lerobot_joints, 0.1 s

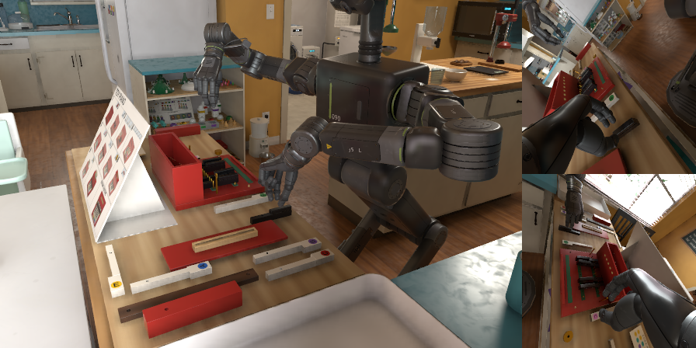R joints -32 86 65 123 109 -79 -8, 337 -339 1073, 1 0 -100, 74 67 0, 22, tips 15 29 124, 23 66 126, 6 65 126, -10 40 66, -21 39 60. L joints 99 49 -99 119 103 -47 -38, 386 78 925, 17 -2 -98, 14 99 0, 19, tips 15 -30 125, 24 -63 125, 6 -64 126, -10 -40 66, -21 -39 59. Torso joints 261. Base. Camera 940 802 1416, -52 -75 -42, -82 57 1
{"right_j1.pos": -32.0, "right_j2.pos": 85.9, "right_j3.pos": 65.4, "right_j4.pos": 123.4, "right_j5.pos": 109.2, "right_j6.pos": -79.4, "right_j7.pos": -7.8, "right_grip.pos": 23, "right_thumb_x.pos": 15.2, "right_thumb_y.pos": 28.7, "right_thumb_z.pos": 124.4, "right_index_x.pos": 23.3, "right_index_y.pos": 65.7, "right_index_z.pos": 125.7, "right_middle_x.pos": 6.0, "right_middle_y.pos": 65.3, "right_middle_z.pos": 125.5, "right_ring_x.pos": -9.6, "right_ring_y.pos": 40.2, "right_ring_z.pos": 65.8, "right_little_x.pos": -20.6, "right_little_y.pos": 39.0, "right_little_z.pos": 59.6, "left_j1.pos": 98.8, "left_j2.pos": 49.3, "left_j3.pos": -99.5, "left_j4.pos": 119.0, "left_j5.pos": 103.1, "left_j6.pos": -47.2, "left_j7.pos": -37.6, "left_grip.pos": 20, "left_thumb_x.pos": 15.0, "left_thumb_y.pos": -29.5, "left_thumb_z.pos": 124.6, "left_index_x.pos": 24.1, "left_index_y.pos": -63.4, "left_index_z.pos": 125.0, "left_middle_x.pos": 6.3, "left_middle_y.pos": -64.0, "left_middle_z.pos": 125.7, "left_ring_x.pos": -10.0, "left_ring_y.pos": -40.3, "left_ring_z.pos": 66.2, "left_little_x.pos": -21.0, "left_little_y.pos": -38.7, "left_little_z.pos": 59.4, "t1.pos": 260.9, "forward.pos": 0.0, "left.pos": 0.0, "turn_left.pos": 0.0}

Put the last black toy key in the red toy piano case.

{"right_j1.pos": -32.0, "right_j2.pos": 86.0, "right_j3.pos": 65.4, "right_j4.pos": 123.4, "right_j5.pos": 109.2, "right_j6.pos": -79.4, "right_j7.pos": -7.8, "right_grip.pos": 23, "right_thumb_x.pos": 15.3, "right_thumb_y.pos": 28.2, "right_thumb_z.pos": 125.1, "right_index_x.pos": 23.3, "right_index_y.pos": 65.8, "right_index_z.pos": 125.7, "right_middle_x.pos": 5.9, "right_middle_y.pos": 65.3, "right_middle_z.pos": 125.5, "right_ring_x.pos": -9.6, "right_ring_y.pos": 40.2, "right_ring_z.pos": 65.5, "right_little_x.pos": -21.1, "right_little_y.pos": 38.9, "right_little_z.pos": 60.0, "left_j1.pos": 96.6, "left_j2.pos": 48.6, "left_j3.pos": -100.2, "left_j4.pos": 117.9, "left_j5.pos": 101.5, "left_j6.pos": -45.9, "left_j7.pos": -38.8, "left_grip.pos": 22, "left_thumb_x.pos": 14.9, "left_thumb_y.pos": -29.0, "left_thumb_z.pos": 124.6, "left_index_x.pos": 24.1, "left_index_y.pos": -65.4, "left_index_z.pos": 126.0, "left_middle_x.pos": 6.3, "left_middle_y.pos": -65.0, "left_middle_z.pos": 125.7, "left_ring_x.pos": -10.2, "left_ring_y.pos": -40.7, "left_ring_z.pos": 66.0, "left_little_x.pos": -20.7, "left_little_y.pos": -38.6, "left_little_z.pos": 59.3, "t1.pos": 260.9, "forward.pos": 0.0, "left.pos": 0.0, "turn_left.pos": 0.0}
